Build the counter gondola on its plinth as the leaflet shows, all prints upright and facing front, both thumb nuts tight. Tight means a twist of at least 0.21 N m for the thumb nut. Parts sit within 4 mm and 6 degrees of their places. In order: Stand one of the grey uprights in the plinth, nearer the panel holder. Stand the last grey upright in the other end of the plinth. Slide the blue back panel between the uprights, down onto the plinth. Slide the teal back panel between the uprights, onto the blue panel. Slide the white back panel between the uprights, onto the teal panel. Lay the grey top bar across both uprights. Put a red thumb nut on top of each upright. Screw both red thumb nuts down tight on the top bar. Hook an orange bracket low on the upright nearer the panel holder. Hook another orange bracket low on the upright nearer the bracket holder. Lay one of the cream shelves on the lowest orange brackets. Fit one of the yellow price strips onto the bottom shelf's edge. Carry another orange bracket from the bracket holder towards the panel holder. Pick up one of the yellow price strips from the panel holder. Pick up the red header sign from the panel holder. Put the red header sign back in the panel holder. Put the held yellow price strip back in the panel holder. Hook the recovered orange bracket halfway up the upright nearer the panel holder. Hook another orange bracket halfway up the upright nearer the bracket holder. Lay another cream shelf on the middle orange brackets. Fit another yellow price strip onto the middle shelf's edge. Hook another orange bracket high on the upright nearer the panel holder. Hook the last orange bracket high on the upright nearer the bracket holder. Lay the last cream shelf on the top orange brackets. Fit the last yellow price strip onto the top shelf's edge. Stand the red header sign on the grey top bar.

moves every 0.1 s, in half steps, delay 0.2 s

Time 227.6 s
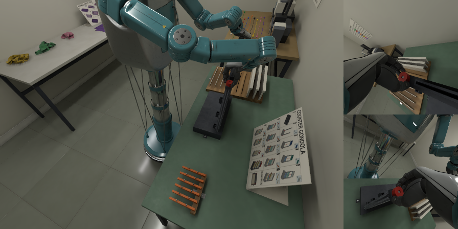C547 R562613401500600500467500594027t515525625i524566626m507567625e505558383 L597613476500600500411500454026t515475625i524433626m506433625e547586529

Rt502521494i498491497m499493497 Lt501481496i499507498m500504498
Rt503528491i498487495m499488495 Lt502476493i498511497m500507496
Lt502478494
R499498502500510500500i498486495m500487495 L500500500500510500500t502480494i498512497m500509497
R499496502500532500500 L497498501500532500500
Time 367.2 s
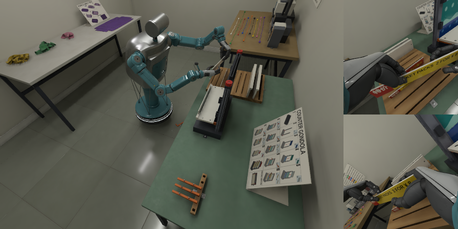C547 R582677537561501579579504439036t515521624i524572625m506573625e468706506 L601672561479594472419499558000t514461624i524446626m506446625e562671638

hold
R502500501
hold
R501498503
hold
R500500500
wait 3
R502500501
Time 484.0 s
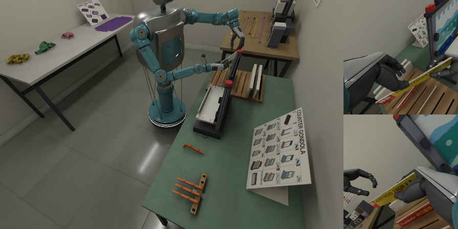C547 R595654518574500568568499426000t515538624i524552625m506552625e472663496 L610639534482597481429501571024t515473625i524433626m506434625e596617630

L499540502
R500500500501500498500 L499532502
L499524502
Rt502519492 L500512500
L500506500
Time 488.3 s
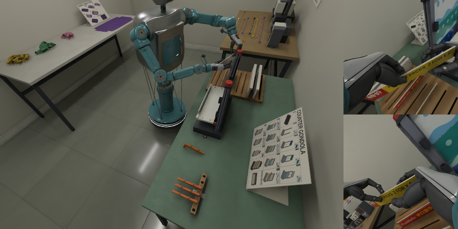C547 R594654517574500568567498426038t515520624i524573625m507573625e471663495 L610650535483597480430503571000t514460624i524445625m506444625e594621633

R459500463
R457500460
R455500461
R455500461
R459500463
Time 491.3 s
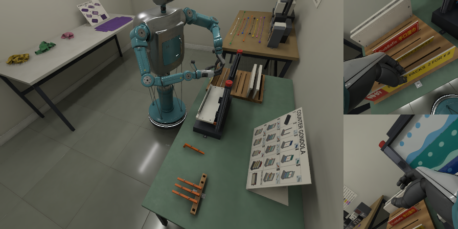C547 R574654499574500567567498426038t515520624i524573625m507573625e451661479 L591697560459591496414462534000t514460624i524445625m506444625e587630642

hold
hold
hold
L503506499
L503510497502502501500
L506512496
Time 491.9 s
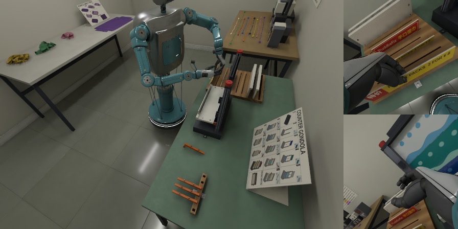C547 R574654499574500568568498426038t515520624i524573625m507573625e451661479 L591699559458591496414462534000t514460624i524445625m506444625e587630642

L508512495
L508510495
L506506496t501489496i499508497
L508504497
L505502498498500499500
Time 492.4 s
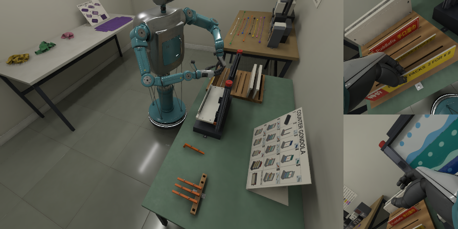C547 R574654499574500568568498426038t515520624i524573625m507573625e451661479 L593701558458591497414461534000t514460624i524445625m506444625e587632640

L499500502493500491500
L492500505491502479500
L487500506488502474500
L488500504488502476500
L487500506487502478500
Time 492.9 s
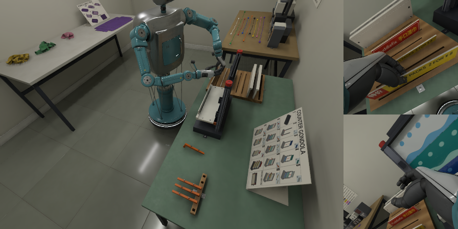C547 R574654499574500568568498426038t515520624i524573625m507573625e451661479 L592701559469595492411474537000t514460624i524446625m506444625e586632643

L487502506489502479500
L488502504489502479500
L489504502490502481500
L489508500494502489500
L491510496495500496500
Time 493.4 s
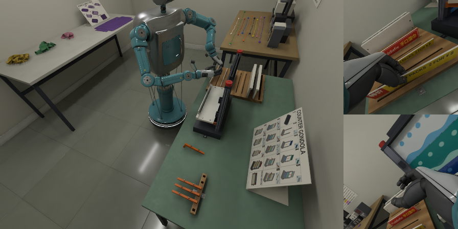C547 R574654499574500568568498426038t515520624i524573625m507573625e451661479 L590702559489598482409497540000t514460624i524446625m506444625e583633648

L496514499495500502500
L499514502494500504500
L502518507493500506500
L502522507494500504500
L502520507497500503500
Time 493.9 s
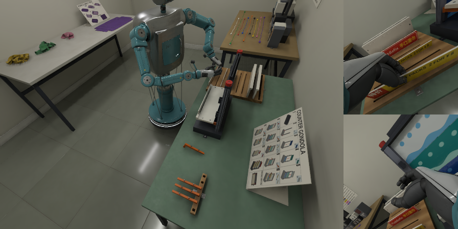C547 R574654499574500568568498426038t515520624i524573625m507573625e451660479 L589704559488596476409499541000t514460624i524446625m506445625e581633649

hold
hold
L500502504
L500490504
L501478503
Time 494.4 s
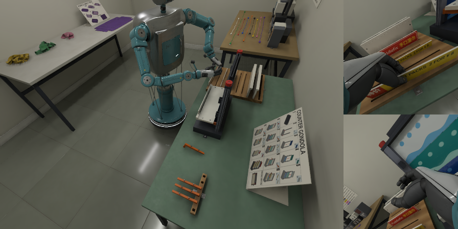C547 R574654499574500568568498426038t515520624i524573625m507573625e451661479 L589705559487596474409498541000t515460624i524446625m506444625e581632650

L501466498t502488496i498506498
L501468498
L500478500
L500490500
hold
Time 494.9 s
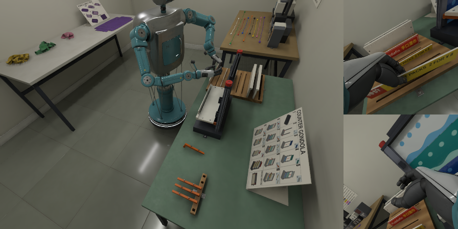C547 R574654499574500568568498426038t515520624i524573625m507573625e451661479 L589698559487596475409498541000t514460624i524446625m506444625e582629651

hold
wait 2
L500500500503498503500
L502500501503498508500
L504502500506498511500
L504502500510496512500
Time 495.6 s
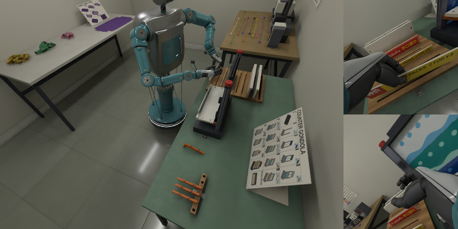C547 R574654499574500568568498426038t515520624i524573625m507573625e451661479 L589698559484596476408495540000t514460624i524446625m506444625e583629651

L504502500510496512500e510496485
L503500497510496514500
L504502500510496514500
L504502500510496514500
L504502500510496514500
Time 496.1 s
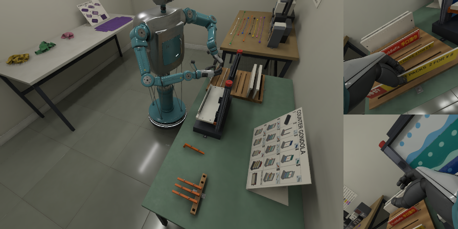C547 R574654499574500568567498426038t515520624i524573625m507573625e451660480 L590698560474595483409482536000t514460624i524446625m506444625e585628647

L503502499510498514500
L505502498510498512500
L504502500508496512500
L503500499506498511500
L500500500503498508500
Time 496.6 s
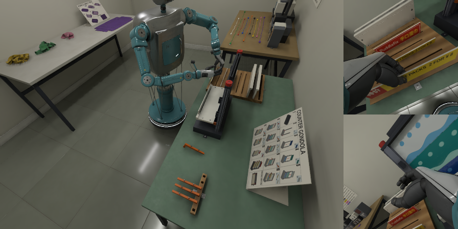C547 R574654499574500568567498426038t515520624i524573625m507573625e451660480 L591699560462592490411467531000t514460624i524446625m506444625e586629644

hold
L500500500502500501500
hold
hold
hold
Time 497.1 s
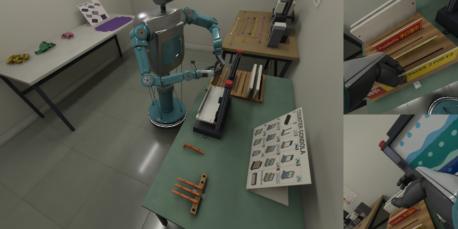C547 R574654499574500568568498426038t515520624i524573625m507573625e451660480 L590699560458591493412462529000t514460624i524446625m506444625e587630643

L502500501
L502500501501502503500
L503506499
L505514498
L505516498
L508512497
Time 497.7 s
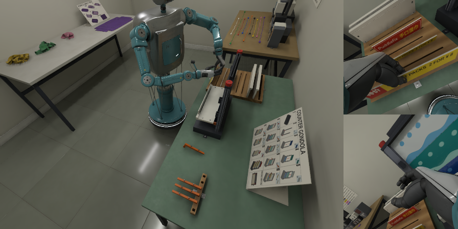C547 R574654499574500568568498426038t515520624i524573625m507573625e451660480 L591700560457590494413461530000t514460624i524446625m506444625e587631642

L508508497
L508506497
L508504497
L506504496
hold
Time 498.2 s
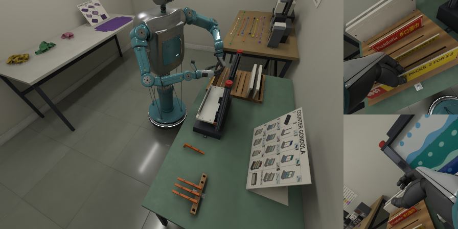C547 R574654499574500568568498426038t515520624i524573625m507573625e451660480 L593703559457590494413461530000t514460624i524446625m506444625e587632641

hold
hold
L497500503494500489500
L492500505489502479500
L487498506488502474500
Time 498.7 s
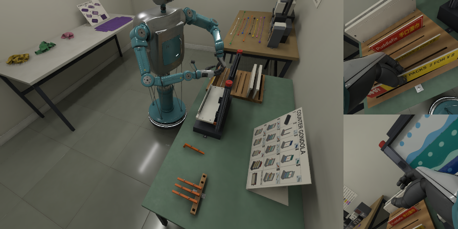C547 R574654499574500568568498426038t515520624i524573625m507573625e451660480 L593703559460591492412464531000t514460624i524446625m506444625e586632642

L488500504488502474500
L490502505488502476500
L490502505489502479500
L488502504491502479500
L489504502490502481500
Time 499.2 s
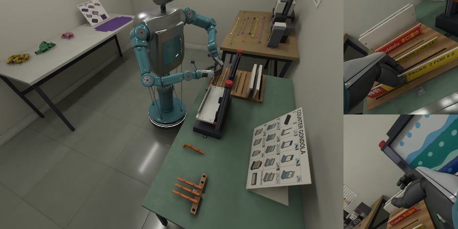C547 R574654499574500568568498426038t515520624i524573625m507573625e451660479 L591703559481597483407488535000t514460624i524446625m506444625e583632647

L490508498492502488500
L493512497494502498500
L496514499495500502500
L499514502494500504500t503489496i498508497
L501512503492500503500
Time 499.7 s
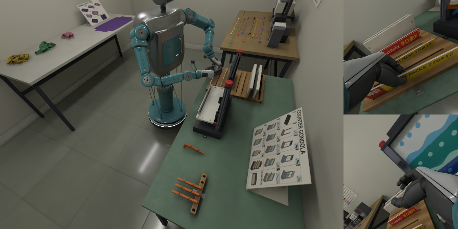C547 R574654499574500568568498426038t515520624i524573625m507573625e451660479 L589706559489597477407498536000t514460624i524446625m506444625e581635649

L501512503492500503500
hold
L500502500497500501500
hold
hold
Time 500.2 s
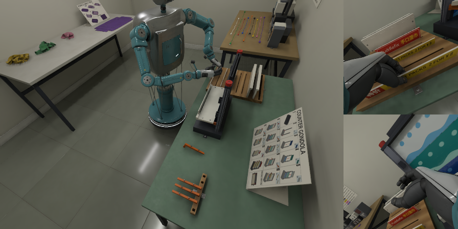C547 R574654499574500568568498426038t515520624i524573625m507573625e451660479 L590708560487595472407498536000t515461624i523446625m506445625e580634650

L498502499
L498502499501500498500
L498502499
L498502499499500497500
hold
hold
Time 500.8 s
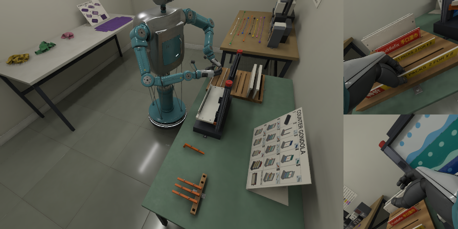C547 R574654499574500568568498426038t515520624i524573625m507573625e451660480 L590708560488595472407499536000t515461624i523446625m506445625e580635650

hold
Lt501494499i499503499m500502499
Lt501500500i500500501m500501500
Lt500501500i500499500m500499500
Lt500501500i500499500m500498500
Lt500502500i500497500m500497500
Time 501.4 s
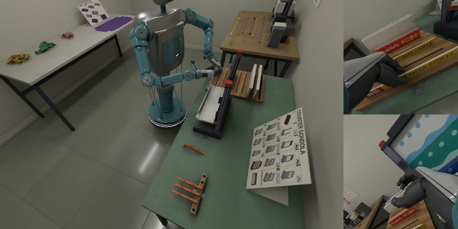C547 R574654499574500568568498426038t515520624i524573625m507573625e451660480 L590708560488595471407500536002t514462625i523445626m506444625e580635650

Lt501502500i500497500m500497500
Lt501508499i500492499m500492500
hold
Li500494500
Lt500502500m500499500
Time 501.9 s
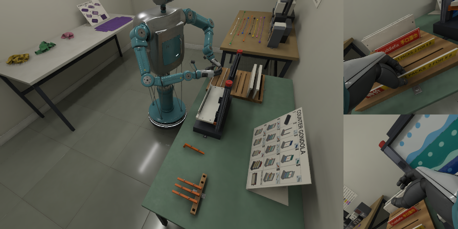C547 R574654499574500568568498426038t515520624i524573625m507573625e451660480 L589708560488595471407500536013t515467624i523440625m506438625e580635650

R494502498497500501500 L500494500
R486504492493500502500 L500482500
R470506484487502501500 L500462500
R448512474478506500500 L500444500500502500500
R430516465472508500500 L500440496500508500500
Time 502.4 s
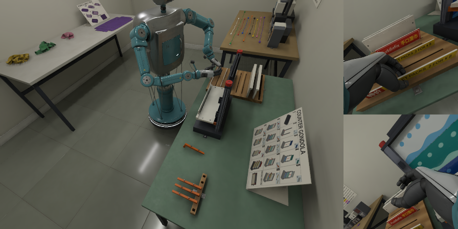C547 R572655498574503567567496426038t515520624i524573625m507573625e447660478 L589706560488595471407499536020t515471624i523436625m506435625e581633651

R421518459466508500500 L499450491501514498500
R418520456463508501500 L497458486501524498500
R416520457465508502500 L496458481501532498500
R416520457465508502500 L496456477501536498500
R416520457465508502500 L494460472500538496500
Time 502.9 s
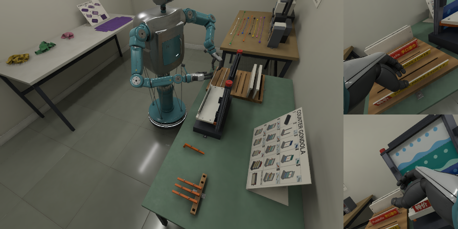C547 R553660487579521558562475425038t515520624i524573625m507573625e426658477 L589692557486595473413500549020t515471624i523436625m506435625e583624652

R418520458463508501500 L493466467500538496500
R417522460463508501500 L492470465499538497500e515488484
R417522460465508502500 L491474462501540498500
R416522457465508502500e438492545 L490478460501540496500
R418522458465508502500e444498551 L488482459500538496500
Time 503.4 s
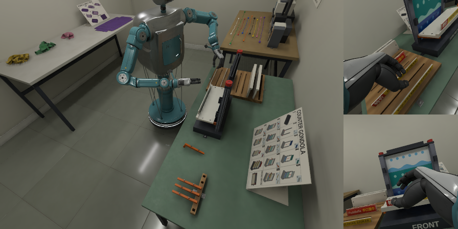C547 R528667473583540540556449435038t515520624i524573625m507573625e405653482 L587682548480596481438503578020t515471624i523436625m506435625e587621649

R417524460465508502500e450498554 L488482459500538496500
R418524458464510499500e457498552 L489482457500538496500
R416524457464510499500e465500553 L489484455501538496500
R416524457465510502500e473502554 L489486455501538496500
R416524457465508502500e481504550 L487486456499540497500
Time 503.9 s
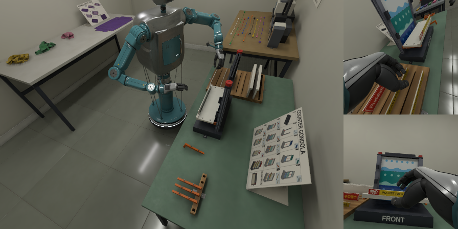C547 R506673461585550517551430451038t515520624i524573625m507573625e392652496 L584677537478597489469504595020t515471624i523436625m506435625e591624638

R418524458465508502500 L488484459499538497500
R418524458465510502500 L490484460500536496500
R419524459466510500500 L490484464500532496500
R424524463468508501500 L491486473501526498500
R434520466471508502500 L494488481501518498500
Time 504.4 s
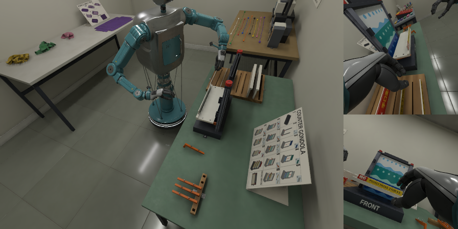C547 R486678449585553496549418470038t515520624i524573625m507573625e388653507 L581673527478597495500505600020t515471624i523436625m506435625e595626625

R447516471476506502500 L498494489501512498500
R461512479483504500500 L498496493
R475508486489502500500 L499498497500502500500
R488504493496502500500 L500500500
hold
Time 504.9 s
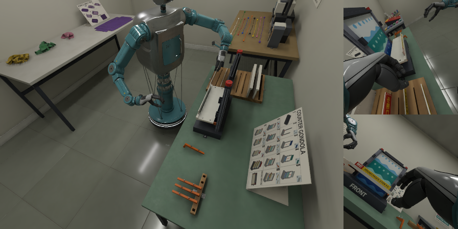C547 R471683441584550479548413487038t515520624i524573625m507573625e389655510 L580671524479598499513504599020t515471624i523436625m506435625e595626620

hold
hold
R500496500 L500494500e496508500
R500482500e486468486 L500480500e485516499
R500468500498500499500e477444476 L498470499e477516498
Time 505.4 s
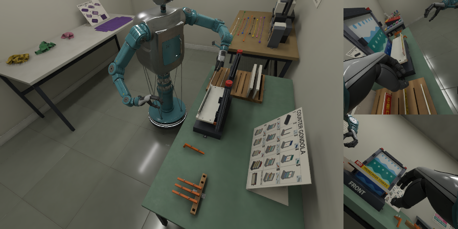C547 R470683440584550479548413487038t515520624i524573625m507573625e389655510 L580671524479598499513504599020t515471624i523436625m506435625e595627620

R499468502e479442477 L500470500e474512494
R499484502e486456480 L500482500e477518493
R500496500502500501500e491476484 L500496500e485520494
hold
hold
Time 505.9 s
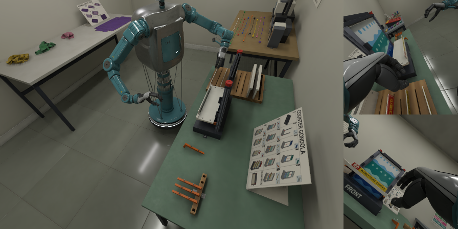C547 R470677441584550478548413487038t515520624i524573625m507573625e384643504 L580665524479598499513504599020t515471624i523436625m506435625e589631618

hold
hold
B500498500
B502494500
B504488500
B505480500
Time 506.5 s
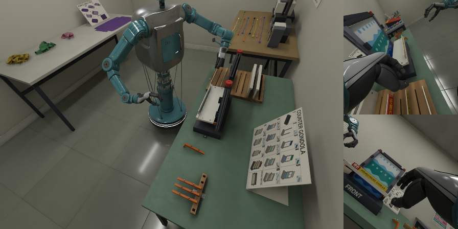C547 R470677440584550479548413487038t515520624i524573625m507573625e384643503 L579665523479598499513504599020t515471624i523436625m506435625e589631617

B507473500
B509468500
L501500498 B510462500
B511457500
B513452500
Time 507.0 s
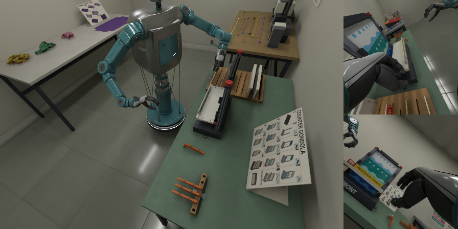C547 R462677425584550478548413487038t515520624i524573625m507573625e376643489 L571665509479598499513504599020t515471624i523436625m506435625e581631603

B515447500
B516443500
B516440500
R500500500 B516438499
B517435499
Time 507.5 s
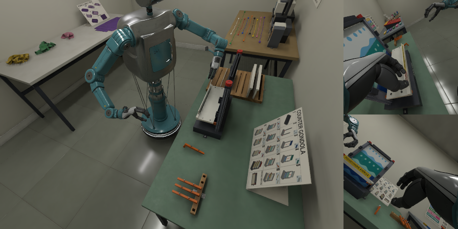C547 R448677401584550479548414487038t515520624i524573625m507573625e360643462 L558665484479598499513504599020t515471624i523436625m506435625e565631576

B518433500
B519433500
B519433500
B518433500
B517433500
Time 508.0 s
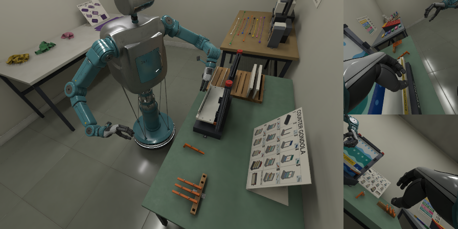C547 R429677368584550478548413487038t515520624i524573625m507573625e341643428 L539665451479598499513504599020t515471624i523436625m506435625e546631542

B517435500
B517438500
B516441500
B515445500
B514449500
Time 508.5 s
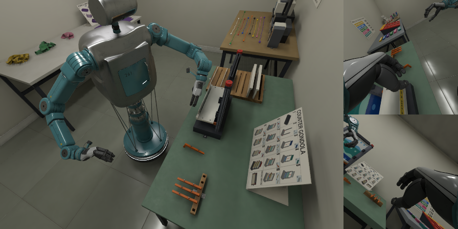C547 R408677332584550478548413487038t515520624i524573625m507573625e323643396 L518665415479598499513504599020t515471624i523436625m506435625e528631510

B513453500
B511458500
B510464499
B508470499
B506476500
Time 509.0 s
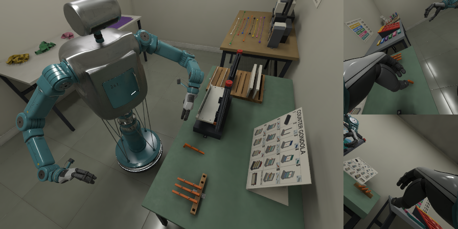C547 R396677311584550478548413487038t515520624i524573625m507573625e310643374 L506665394479598499513504599020t515471624i523436625m506435625e515631487

B505483501
B503489500
hold
hold
hold
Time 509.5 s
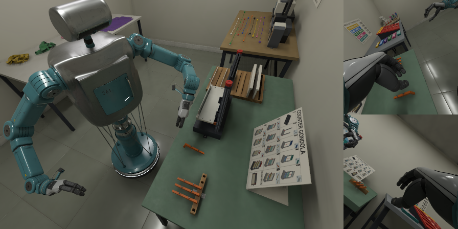C547 R391677302584550478548413487038t515520624i524573625m507573625e305643366 L501665385479598499513504599020t515471624i523436625m506435625e511631479

hold
hold
hold
hold
L506510496500502500500t500502500i500497500m500498500
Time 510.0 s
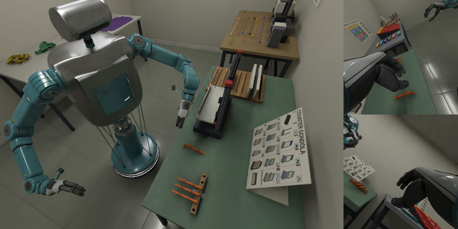C547 R391677302584550478548413487038t515520624i524573625m507573625e305643366 L501665385479598499513504599020t515471624i523436625m506435625e511631480

L512522492501506498500t500503500m500497500
L521540484500510496500
L530556477500516494500
L539572470501520492500
L543580467500522489500
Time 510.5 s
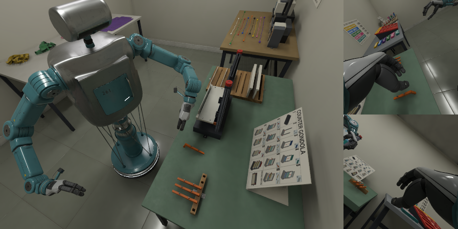C547 R391677302584550478548413487038t515520624i524573625m507573625e305643366 L504671383481598500519504598026t515473624i523433625m506433625e510634475

L539582472500520489500
L529578479502518490500
L520564486501514492500
L514552490500510494500
L508536495500506496500
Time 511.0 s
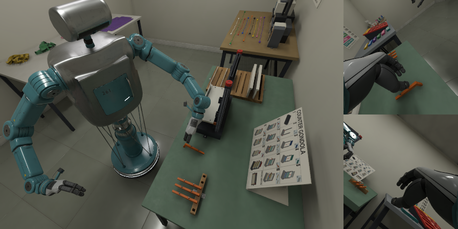C547 R391677302584550478548413487038t515520624i524573625m507573625e305643366 L514692376489599504537501593026t515474624i523433625m506433625e506638460

L505522498499504497500
L503510499
hold
hold
hold
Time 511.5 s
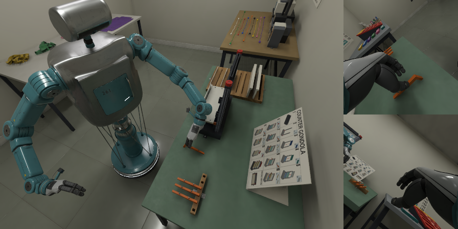C547 R391677302584550478548413487038t515520624i524573625m507573625e305643366 L516699375491600504541500591026t515474624i523433625m506433625e504639457

hold
L500508500
L500518500
L501530498
L503538499
L500536500
L500528500
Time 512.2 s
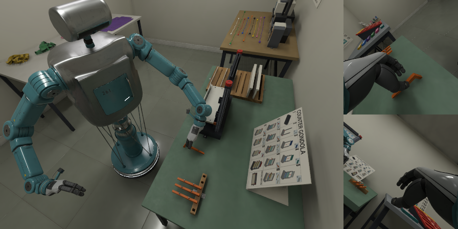C547 R391677302584550478548413487038t515520624i524573625m507573625e305643366 L516704375491600504541500591026t515474624i523433625m506433625e502641455

L500520500
L500514500
hold
L500502500
hold
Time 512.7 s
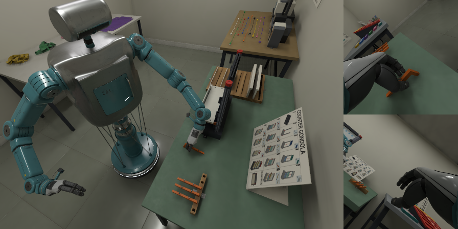C547 R391677302584550478548413487038t515520624i524573625m507573625e305643366 L516710375491600504541500591026t515474624i523433625m506433625e500642453

hold
Lt500497500i500503500m500502500
Lt500495500i500505500m500504500
L500502500
Lt500496500i500505500m500504500
Lt500496500i500505500m500504500
Lt500496500i500505500m500504500
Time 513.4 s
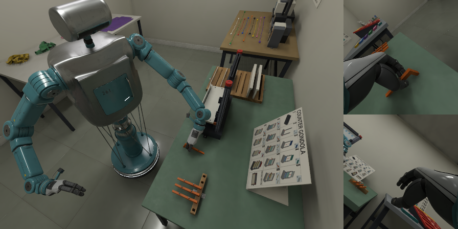C547 R391677302584550478548413487038t515520624i524573625m507573625e305643366 L516710375491600504541500591017t515469624i523438625m506437625e500642453

Lt500496500i500505500m500504500
Lt500496500i500505500m500504500
Lt500501500i500501500m500504500
Lt500501500m500504500
Lt500497499i500503499m500499500
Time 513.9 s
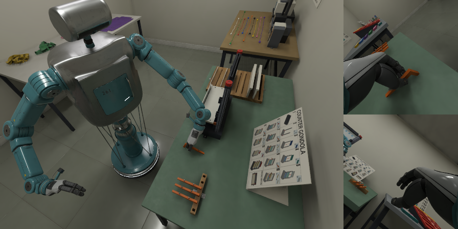C547 R391677302584550478548413487038t515520624i524573625m507573625e305643366 L516710375491600504541500591008t515466625i524443626m506443625e500642453

Lt501489497i499506498m500502499
Lt502483494i499509497m500505497
Lt502480493i498510496m499508496
Lt502482494
Li497510496m499508496
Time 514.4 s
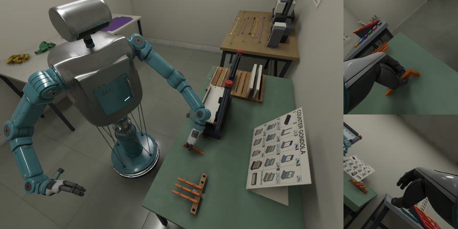C547 R391677302584550478548413487038t515520624i524573625m507573625e305643366 L516710375491600504541500591005t515463624i524445625m506443625e500642453

hold
hold
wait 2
L500498500
L500490500
L500482500
